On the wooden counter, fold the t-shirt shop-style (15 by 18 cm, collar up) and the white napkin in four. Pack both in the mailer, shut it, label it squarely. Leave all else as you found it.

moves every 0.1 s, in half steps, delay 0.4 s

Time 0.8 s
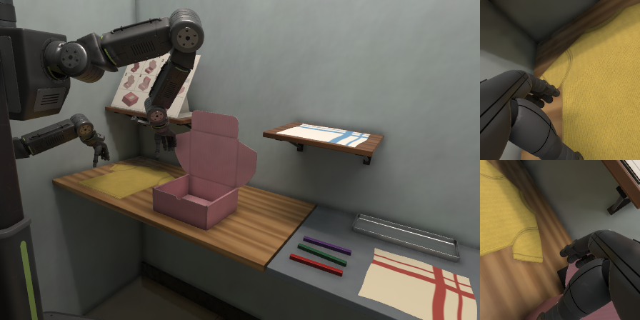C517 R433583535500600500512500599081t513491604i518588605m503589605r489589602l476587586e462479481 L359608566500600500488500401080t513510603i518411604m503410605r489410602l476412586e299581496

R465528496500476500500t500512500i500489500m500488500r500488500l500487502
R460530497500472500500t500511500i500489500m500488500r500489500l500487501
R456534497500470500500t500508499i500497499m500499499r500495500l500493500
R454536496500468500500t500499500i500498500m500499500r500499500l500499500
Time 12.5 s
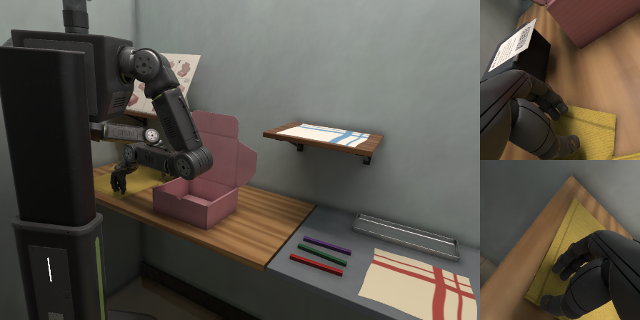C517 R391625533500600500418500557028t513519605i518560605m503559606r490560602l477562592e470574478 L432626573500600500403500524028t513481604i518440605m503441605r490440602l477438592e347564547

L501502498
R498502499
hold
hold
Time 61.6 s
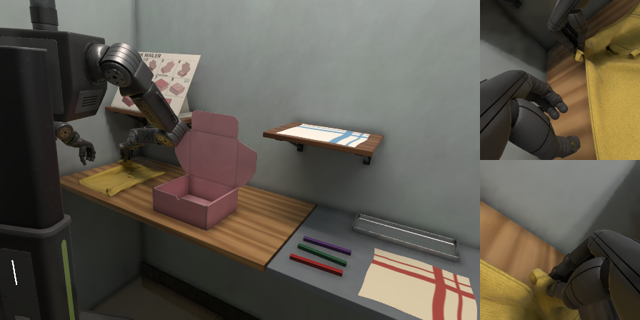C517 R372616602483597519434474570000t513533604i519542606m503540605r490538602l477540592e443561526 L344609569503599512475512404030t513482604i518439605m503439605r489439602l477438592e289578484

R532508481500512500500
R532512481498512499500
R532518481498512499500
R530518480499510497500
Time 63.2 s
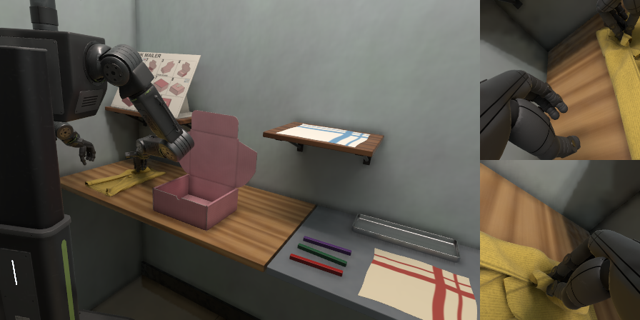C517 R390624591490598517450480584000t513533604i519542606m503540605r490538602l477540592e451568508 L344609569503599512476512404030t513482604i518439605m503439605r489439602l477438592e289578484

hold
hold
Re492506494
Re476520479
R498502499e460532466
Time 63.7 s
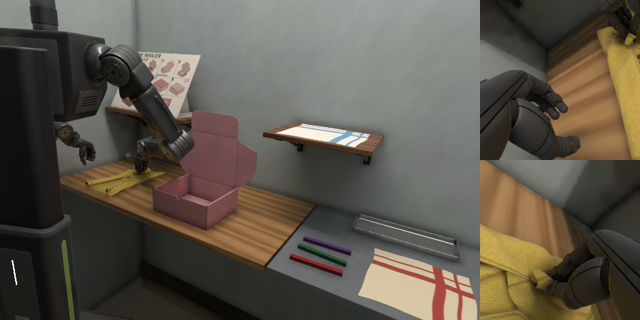C517 R391625591491598517451481585000t513533604i519542606m503540605r490538602l477540592e452569507 L344609569503599512476512404030t513482604i518439605m503439605r489439602l477438592e289578484

Re445540456
Re435542454
R501502498e439536460
Re456524471
hold
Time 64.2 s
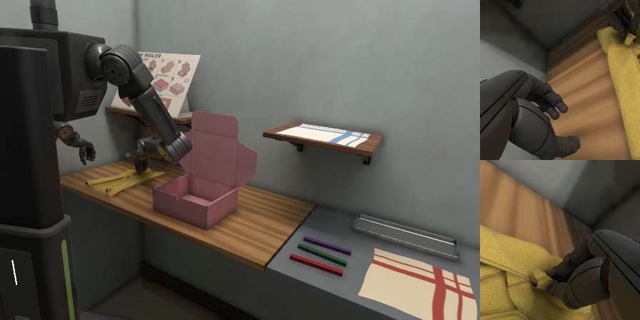C517 R391625591491598516451481585000t513533604i519542606m503540605r490538602l477540592e449571505 L344609569503599512476512404030t513482604i518439605m503439605r489439602l477438592e289578484

hold
hold
hold
hold
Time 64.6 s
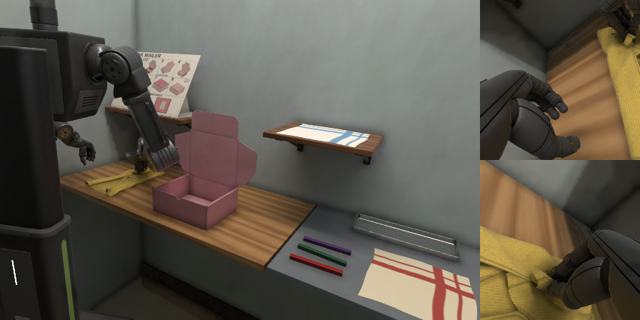C517 R391625591490598516451481585000t513533604i519542606m503540605r490538602l477540592e440576499 L344609569503599512476512404030t513482604i518439605m503439605r489439602l477438592e289578484

R500502500500498500500
R499500502500494500500
R500500504498492499500
R501498507498488499500
R501496507496486498500
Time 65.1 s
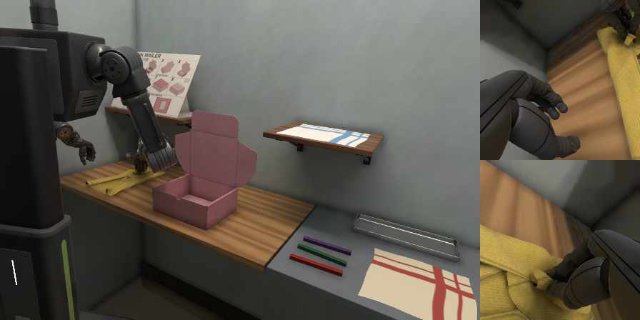C517 R391625591491598517451481585000t513533604i519542606m503540605r490538602l477540592e439577498 L344609569503599512476512404030t513482604i518439605m503439605r489439602l477438592e289578484

R501496509497484497500i495474484
R501496509497482497500
R502496512497482497500
R502496512496480498500
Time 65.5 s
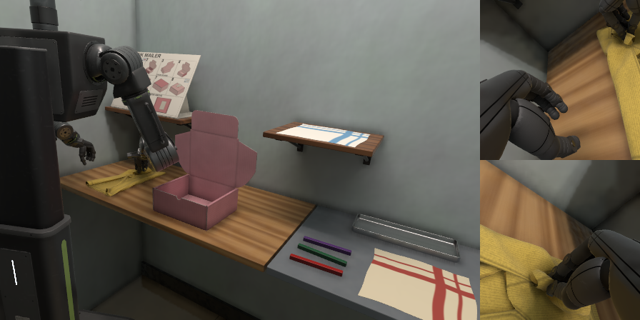C517 R391625592490598515447482583000t513533604i519542606m503540605r490538602l477540592e440576500 L344609569503599512476512404030t513482604i518439605m503439605r489439602l477438592e289578484

R502496512496482498500
R501496509496482498500
R501494509497484497500
R501496507497484497500
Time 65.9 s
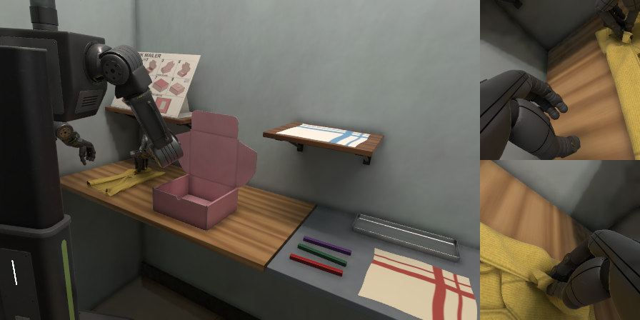C517 R391624593491599513440484578000t513534603i519543606m503540605r490538602l477540592e443574504 L344609569503599512476512404030t513482604i518439605m503439605r489439602l477438592e289578484

R501496507497486497500
R502498505498490499500
R501498503498492499500
R499500502
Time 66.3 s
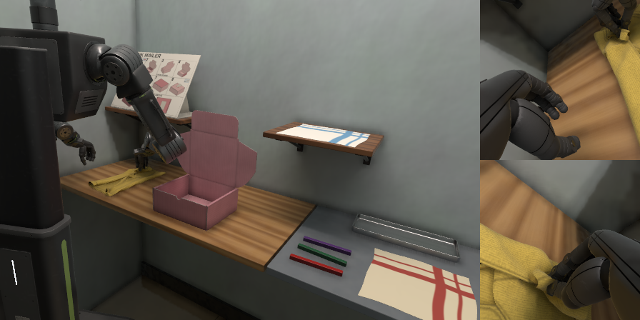C517 R392623595491599510432486572000t513534603i519543606m503540605r490538602l477540592e445571509 L344609569503599512476512404030t513482604i518439605m503439605r489439602l477438592e289578484

hold
hold
hold
hold
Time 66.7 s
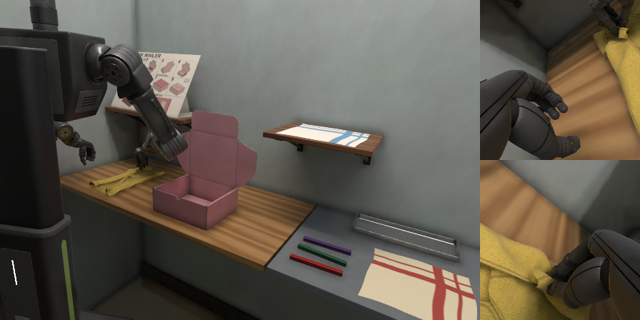C517 R392622596491599508428488568000t513534603i519542606m503540605r490538602l477540592e446569512 L344609569503599512476512404030t513482604i518439605m503439605r489439602l477438592e289578484

R501502498t506539474
R501504498t505532481i496480489m502492494r499504501l499503500
R501506498500502500500t502510495i498497497m501505498r499513502l498512501
R501508498t500490500i499513500m501514500r499520502l499517501
R500508496500504500500t500484501i499514499m501515500r500513499l501516500
R500508496t501482502i499515499m502514501r501507499
R500508496502504501500t500491501i500507500m501507500r501504498l501505499
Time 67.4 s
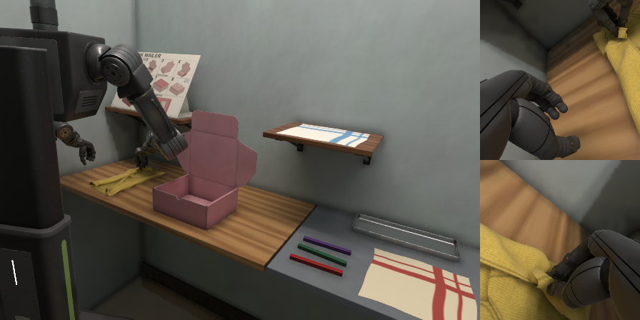C517 R392622596491599508428488568000t513534603i519543606m502540605r489539602l477540592e445569512 L344609569503599512476512404030t513482604i518439605m503439605r489439602l477438592e289578484

R502506496502504501500t500498500
R502506496500506500500t500501500i500499500
R502504496500506500500i500499500m500499500r500501500
R502504494499508497500t500502500m500501500r500499500l500499500
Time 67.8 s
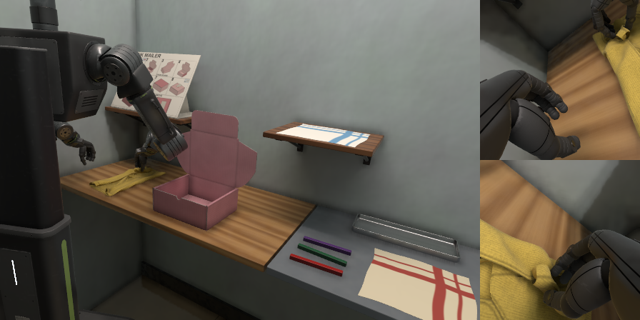C517 R392624595491599508429488569022t512522604i518557605m503556605r489556603l476558592e445570512 L344609569503599512476512404030t513482604i518439605m503439605r489439602l477438592e289578484

R503502493499510497500t501507499i500497500m500499500r500496500l500496500
R506502490497512497500t501513497i500494499m500498500
R510502487495514496500t501514496i500493498m500496499r500497500l500497500
R512502486493516495500t500507498i500496499r500497500l500497500
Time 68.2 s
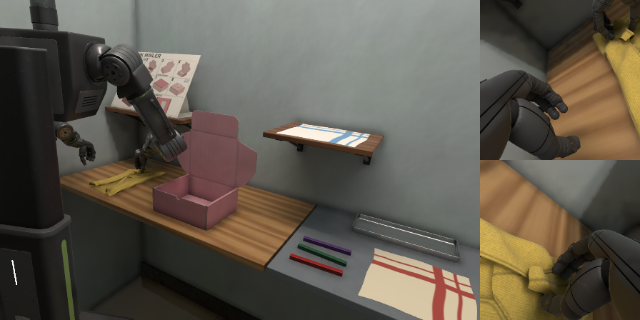C517 R392624595491599509431488571027t513520604i518559605m504559605r490559602l477561592e445570511 L344609569503599512476512404030t513482604i518439605m503439605r489439602l477438592e289578484

R514502482492518493500t500499501i500500501m500499500
R514500482492518493500t499495502i500502501r500498500l501498500
R515500480494518493500t499495502r500498500l501498500
R516500481493518495500m500499500l500498500
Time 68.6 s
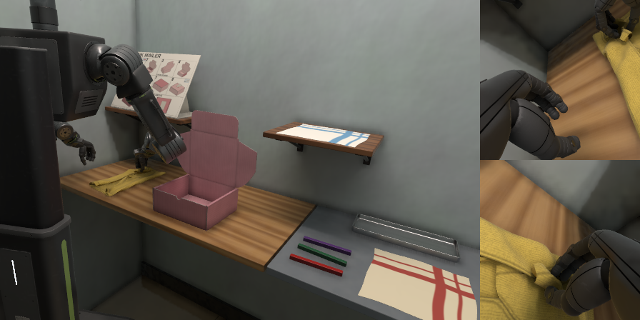C517 R393624594493599508435490575012t514531602i518554604m504557605r490555602l476557592e445571509 L344609569503599512476512404030t513482604i518439605m503439605r489439602l477438592e289578484

R519502480495518496500t500497501
R520502478494518498500t500492502i500504501m500503501r500508500l500507500
R521500476494516498500t500492501l500508500
R522500479496518498500r500506500
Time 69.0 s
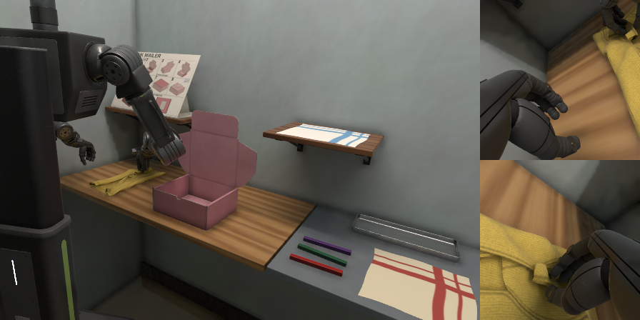C517 R395624591497600504442495581013t513529603i518554605m504556604r490552602l477554592e445572506 L344609569503599512476512404030t513482604i518439605m503439605r489439602l477438592e289578484

R521500480497518497500
R519496484501522498500i500501500
R516490487504524502500
R515482491509528504500
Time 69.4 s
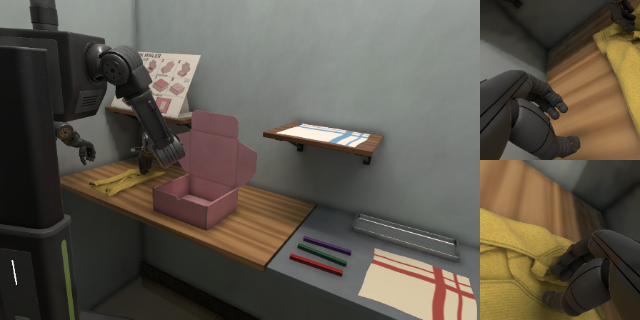C517 R398624588499600501450498586022t513522605i518557605m504558605r490557602l477558592e445574502 L344609569503599512476512404030t513482604i518439605m503439605r489439602l477438592e289578484

R516476493513530505500
R513470495516532504500
R513470495516530504500
R510474496514526503500
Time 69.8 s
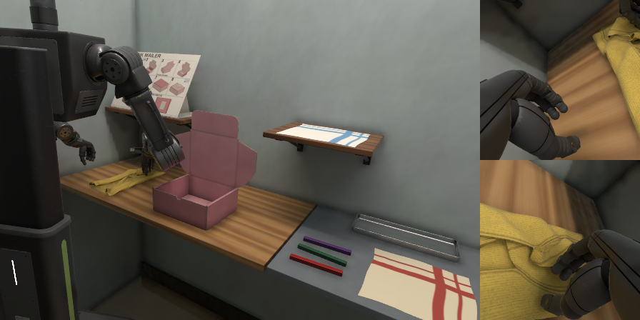C517 R401623586500600501459499591026t513520604i518558606m504559605r490559602l477561592e445575498 L344609569503599512476512404030t513482604i518439605m503439605r489439602l477438592e289578484

R508480497512518503500
R505488498508512501500
hold
hold
